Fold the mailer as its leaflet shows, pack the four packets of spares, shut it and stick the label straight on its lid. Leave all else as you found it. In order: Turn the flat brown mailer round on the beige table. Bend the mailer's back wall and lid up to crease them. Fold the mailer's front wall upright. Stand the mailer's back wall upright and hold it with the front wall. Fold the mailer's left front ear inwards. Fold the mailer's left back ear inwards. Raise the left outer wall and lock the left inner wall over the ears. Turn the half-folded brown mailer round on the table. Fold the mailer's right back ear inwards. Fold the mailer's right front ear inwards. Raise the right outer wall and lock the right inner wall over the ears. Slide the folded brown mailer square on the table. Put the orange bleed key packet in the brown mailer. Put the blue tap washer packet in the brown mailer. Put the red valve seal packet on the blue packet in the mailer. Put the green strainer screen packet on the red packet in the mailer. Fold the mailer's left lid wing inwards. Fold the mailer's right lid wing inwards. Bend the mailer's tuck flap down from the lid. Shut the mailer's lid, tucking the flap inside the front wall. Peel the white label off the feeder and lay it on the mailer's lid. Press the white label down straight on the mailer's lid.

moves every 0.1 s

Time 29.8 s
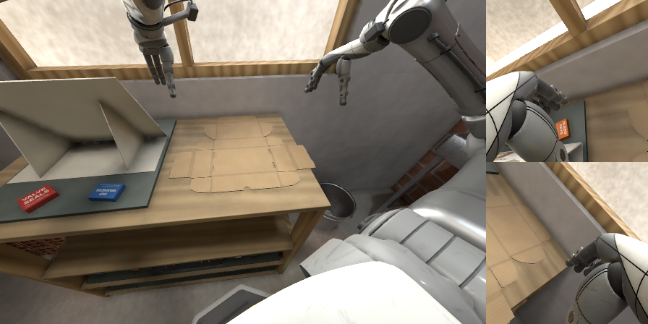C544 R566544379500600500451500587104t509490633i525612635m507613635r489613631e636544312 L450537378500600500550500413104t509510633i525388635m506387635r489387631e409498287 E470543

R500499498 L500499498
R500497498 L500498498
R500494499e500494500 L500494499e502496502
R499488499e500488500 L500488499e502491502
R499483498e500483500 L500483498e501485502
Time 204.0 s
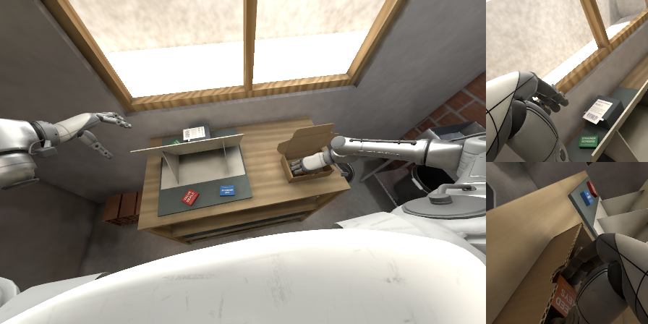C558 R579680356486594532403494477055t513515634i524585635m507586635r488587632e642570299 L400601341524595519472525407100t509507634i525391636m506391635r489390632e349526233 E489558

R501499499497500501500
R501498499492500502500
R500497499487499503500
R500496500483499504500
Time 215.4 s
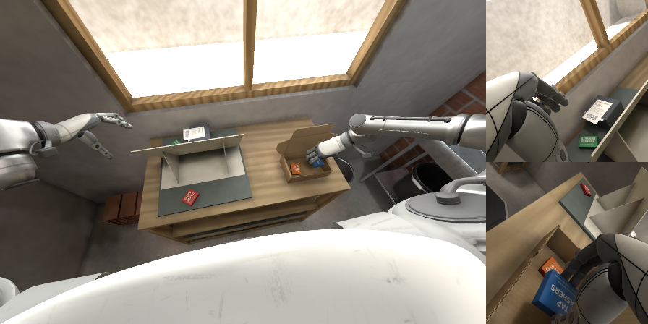C558 R594664360496598520402500480045t514520634i525580635m507581636r489577631e645555299 L400602341524595519472525407100t509507634i525391636m506391635r489390632e349526233 E489558

R497542499501502500500t500513498e490531508
R498535499t500513498e490526508
R499525499t500513498
R499513498t500513498
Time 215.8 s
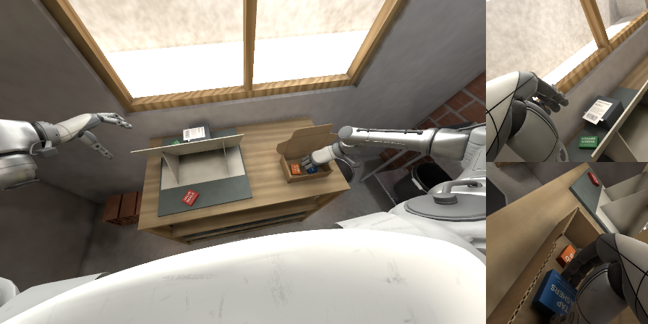C558 R593679359496598521402500482045t514520634i525580635m507581636r489577631e641566302 L400602341524595519472525407100t509507634i525391636m506391635r489390632e349526233 E489558

R500504499t500513498
Rt500513498
Rt500513498
Rt500511498i500494499
Rt500505500i500498500m500498500
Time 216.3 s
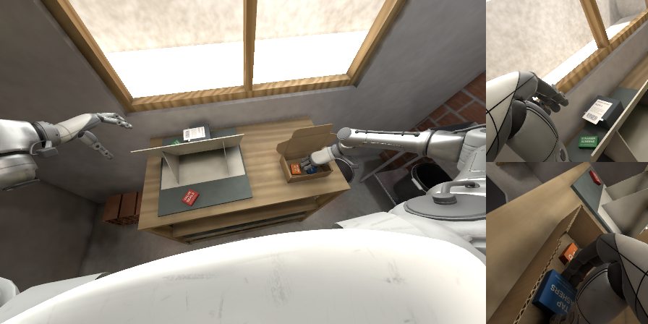C558 R593680360496598521402500482045t514520634i525580635m507581635r489577631e641567302 L400602341524595519473525407100t509507634i525391636m506391635r489390632e349526233 E489558

Rt500499500i500501500m500501500r500501500
hold
Ri500501500m500501500r500502500
Rt500499500i500501500m500501500r500502500
Rt500498500i500502500m500503500r500504500
Rt499494500i500506500m500506500r500509501
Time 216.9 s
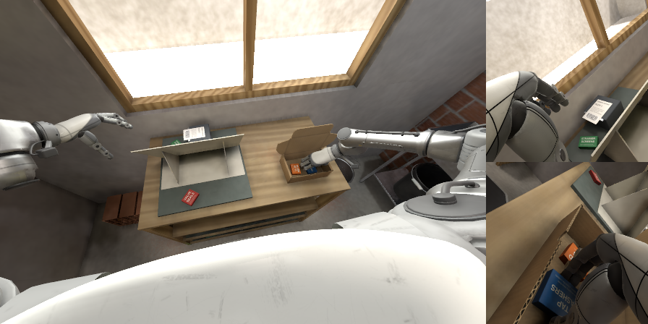C558 R593680360496598521402500482050t513517634i525583635m507584636r489579631e641567302 L400602341524595519472525407100t509507634i525391636m506391635r489390632e349526233 E489558

Rt499495500i500506500r500512501
Rt500497500r500508500
Rr500503500
Rt500501500
hold
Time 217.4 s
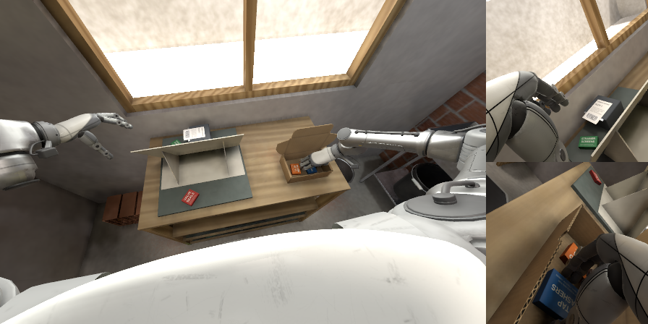C558 R593680360496598521402500482060t512513634i525588635m507589636r489590632e641567302 L400602341524595519472525407100t509507634i525391636m506391635r489390632e349526233 E489558

R500493499
R500484499
R500470499
R500460499
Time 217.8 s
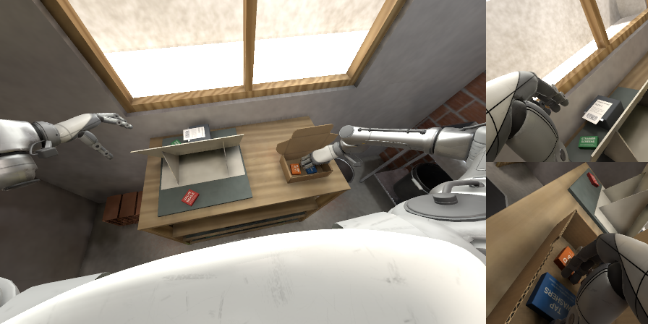C558 R593674359496598521402500482059t512513634i525589635m507589636r489590632e643562300 L400602341524595519472525407100t509507634i525391636m506391635r489390632e349526233 E489558

R495458497e507469497
R489462494499501500500e505471498
R476473489498503501500e502480500
R464487482498505501500e499487504
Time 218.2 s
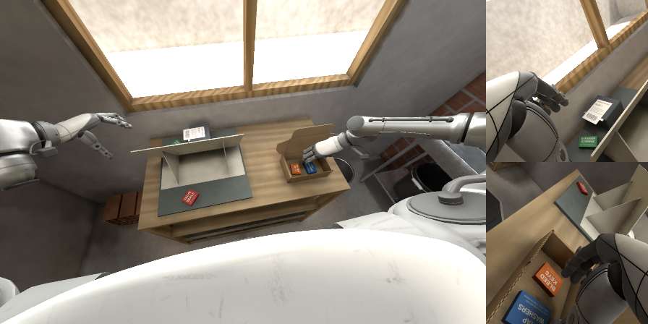C558 R588659357497598520401500484059t512513634i525589635m507589636r489590632e645550299 L400602341524595519472525407100t509507634i525391636m506391635r489390632e349526233 E489558

R454497478498506500500e495495510
R450499476498506500500e493498513
R448499475498506501500e494510509
R449500475498506502500e497525501
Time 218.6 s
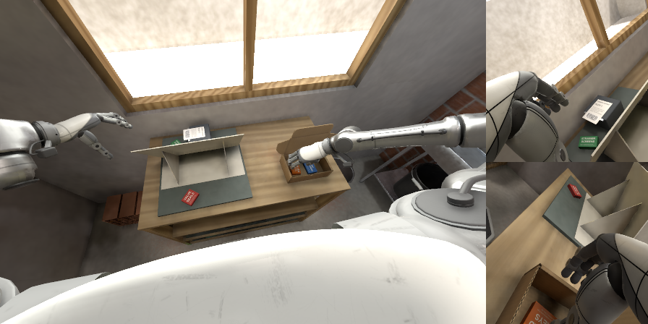C558 R569658348499599517400500492059t512513634i525589635m507589636r489590632e644549303 L400602341524595519473525407100t509507634i525391636m506391635r489390632e349526233 E489558

R448501474498506502500
R448501474498507501500
R448501474499507501500
R448501476499507501500
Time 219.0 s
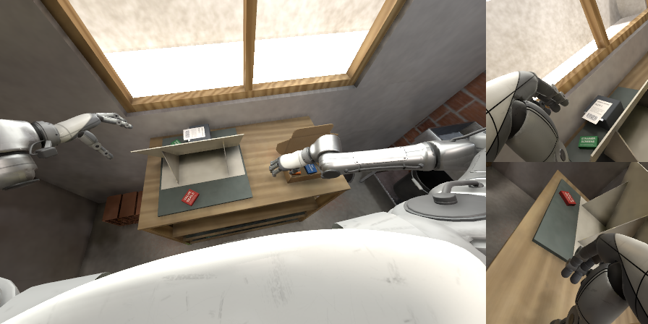C558 R547659338499599514400499501059t512513634i525589635m507589636r489590632e642568300 L400602341524595519472525407100t509507634i525391636m506391635r489390632e349526233 E489558

R448501477499507501500
R447500479498507501500
R446500480498507501500
R445501482498507501500
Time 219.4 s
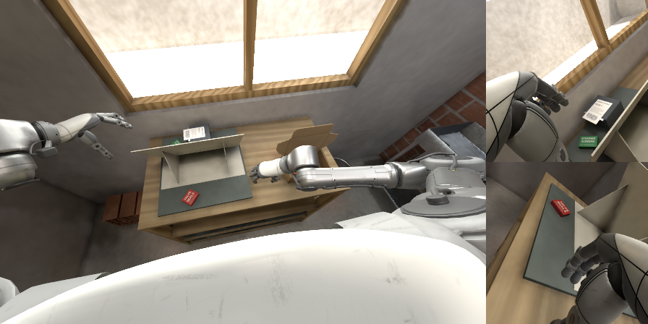C558 R525659329500599511401498511059t512513634i525589635m507589636r489589632e632591299 L400602341524595519473525407100t509507634i525391636m506391635r489390632e349526233 E489558

R445501485498507500500
R444500487498507500500
R444500489499506501500
R443500491499506501500
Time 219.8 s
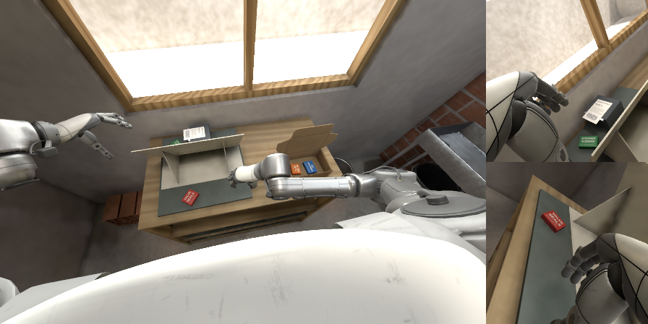C558 R502660324500600508402499521059t512513634i525589635m507589636r489590632e612611301 L400602341524595519473525407100t509507634i525391636m506391635r489390632e350526233 E489558

R443500492498506501500
R444500492498507501500
R444500492498507501500
R444500493499506501500e440517503
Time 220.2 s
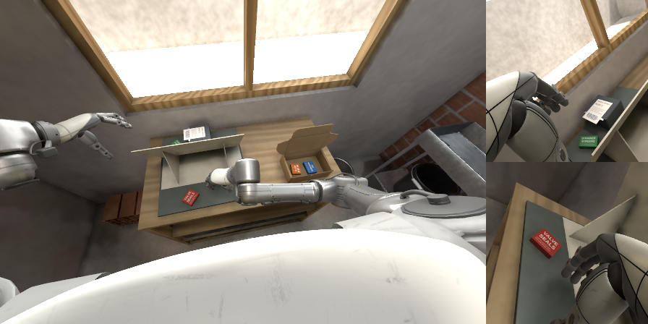C558 R478660321501600504405499531059t512513634i525589635m507589636r489590632e588623302 L400602341524595519473525407100t509507634i525391636m506391635r489390632e350526233 E489558

R444500493499506501500e440513502
R444500492498506501500e440510499
R444500492498507501500
R444500492498507501500
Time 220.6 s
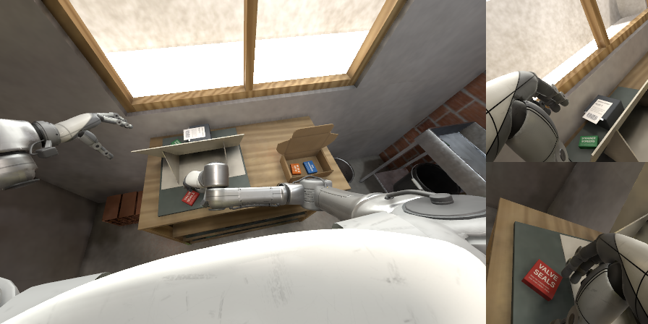C558 R454661318501600501408500539059t512513634i525589635m507589636r489590632e563628302 L400602341524595519473525407100t509507634i525391636m506391635r489390632e350526233 E489558

R458500494499505501500
R480499497
hold
hold
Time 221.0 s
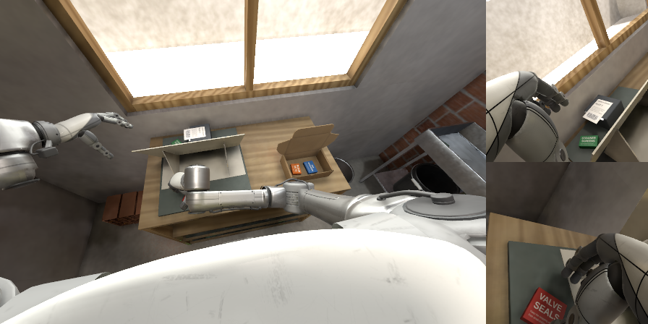C558 R443661317501600500410501543059t512513634i525589635m507589636r489590632e552628300 L400602341524595519473525407100t509507634i525391636m506391635r489390632e351526234 E489558

hold
hold
R501515500t500498500i500502500m500502500r500502500
R501530501500501500500t499494500i500505500m500505500r500505500
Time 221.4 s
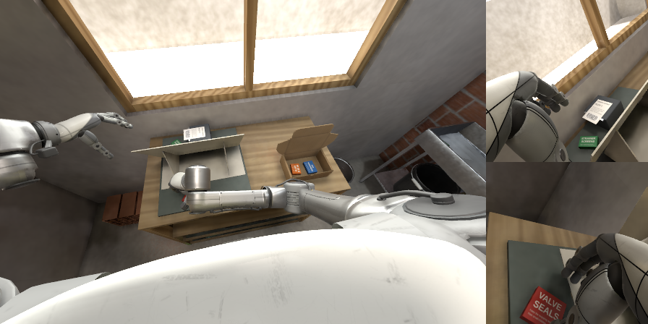C558 R443663317500600500410500543060t512513634i525589635m507589636r489590632e552628300 L400602341524595519473525407100t509507634i525391636m506391635r489390632e350526233 E489558

R502535501i500505500
R502529500
R502523499
R501518499
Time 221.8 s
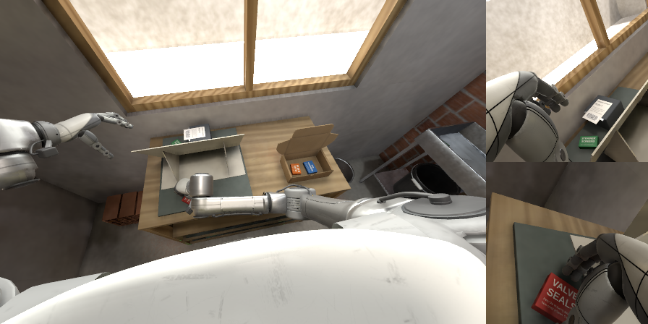C558 R443675318500600500410500544070t512508634i525594635m507594636r489594632e553631295 L400602341524595519473525407100t509507634i525391636m506391635r489390632e350526233 E489558

R501510500
hold
hold
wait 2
R501499499t500502500i500498500m500498500r500499500
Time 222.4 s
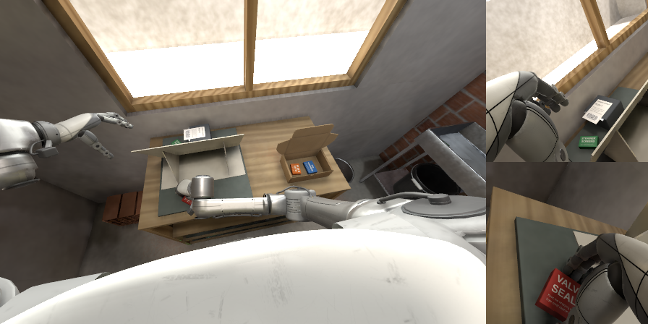C558 R443678318500600500410500544070t512508634i525594635m507594636r489594632e553631295 L400602341524595519473525407100t509507634i525391636m506391635r489390632e350526233 E489558

Rt501505500i500495500m500495500r500495500
hold
Rt501504500i500495500m500495500r500495500
Rt501504500i500495500m500495500r500495500
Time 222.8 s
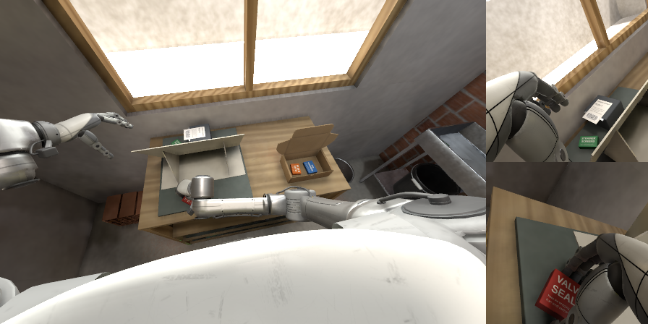C558 R443678318500600500410500544059t512513634i525588635m507588636r489588632e553631295 L400602341524595519473525407100t509507634i525391636m506391635r489390632e350526233 E489558

Rt501504500i500495500m500495500r500495500
Rt501504500i500495500m500494500r500495500
Rt501504500i500495500m500494500r500495500
Rt500501500i500499500m500499500r500494500
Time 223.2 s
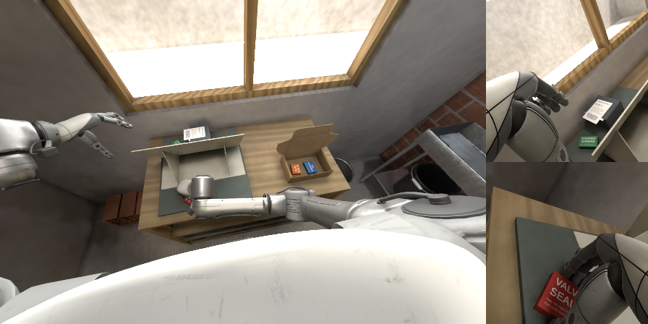C558 R443678318500600500410500544052t513514634i525583636m507583636r489582632e553631295 L400602341524595519473525407100t509507634i525391636m506391635r489390632e350526233 E489558

Rt500507499i500498499m500499499
Rt501513499i500496500m500498499r500498499
Rt501515498i499494499r500498499
Rt501514498m499497499
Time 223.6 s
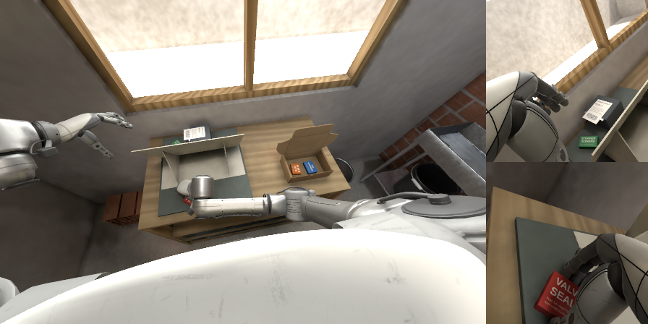C558 R443678318500600500410500544050t513516634i525583635m507583635r489582631e553631295 L400602341524595519473525407100t509507634i525391636m506391635r489390632e350526233 E489558

Rt501514498i499492499m499495499r500498500
Rt501514498
R501497499t501514498i500492499m500495499e499498504
R501493499t501514498e499497505
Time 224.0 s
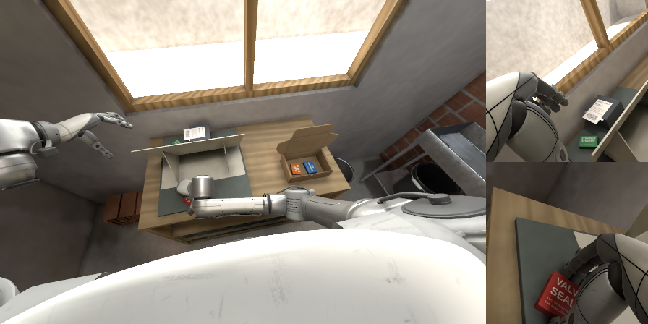C558 R443678318500600500410500544050t513517634i525582635m506583635r489582632e553631295 L400602341524595519473525407100t509507634i525391636m506391635r489390632e350526233 E489558

R501481499t500514498e499496507
R502469500t500514498e498495510
R507462500t500514498e502494513
R514463501500499500500t500514498
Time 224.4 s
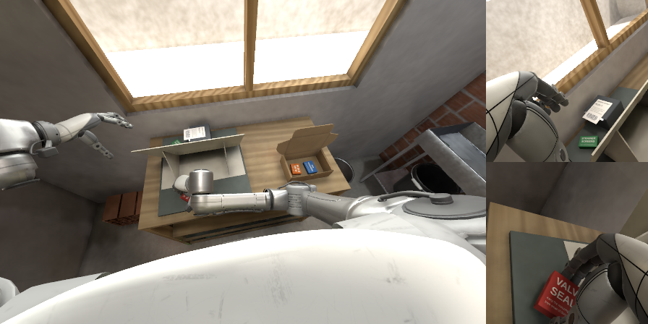C558 R445665318500600500410500544050t513517634i525582635m506583635r489582632e554629298 L400602341524595519473525407100t509507634i525391636m506391635r489390632e350526233 E489558

R530474503500496500500t500514498
R545487505500494500500t500514498
R556495506500494500500t500514498 L502499499
R559498506500494499500t500514498
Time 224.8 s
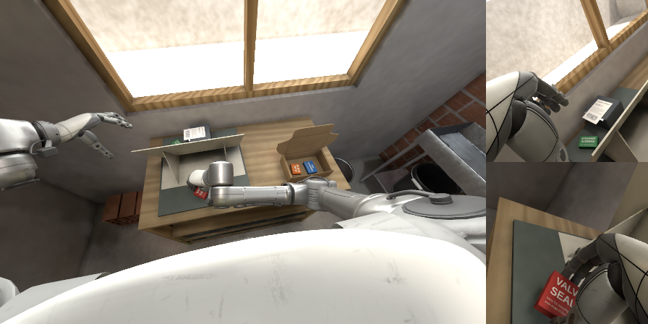C558 R463660320499600501407499537050t513517634i525582635m506583635r489582632e570627302 L400602341524595519472525407100t509507634i525391636m506391635r489390632e350526233 E489558

R559499506500493499500t500514498
R559499506500493499500t500514498
R559499506499493500500t500514498
R559499506499493500500t500514498
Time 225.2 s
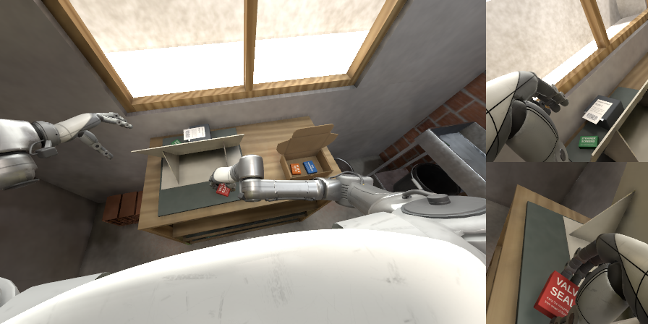C558 R484660322500600501404500529050t513517634i525582635m506583635r489582632e594620303 L400602341524595519473525407100t509507634i525391636m506391635r489390632e350526233 E489558

R559499506499493500500t500514498e558466503
R559499507500493499500t500514498
R559499509500493499500t500514498
R557499510499493500500t499514498
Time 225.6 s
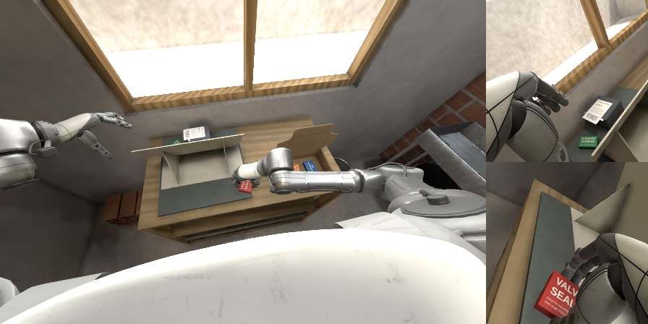C558 R510659326500600501402500518050t513517634i525582635m506583635r489582632e617606302 L400602341524595519472525407100t509507634i525391636m506391635r489390632e350526233 E489558

R557499512499494500500t499514498
R556499515500494500500t499514498
R555499517500493500500t499514498
R554499519500493499500t499514498
